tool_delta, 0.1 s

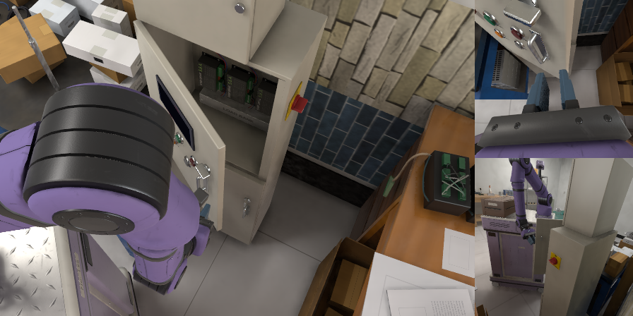R -43 849 318, 29 59 76, 94 -2 -35, 20. Camera 1726, 4 88 47, 100 -5 0

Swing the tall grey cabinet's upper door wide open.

R523535487524502481496
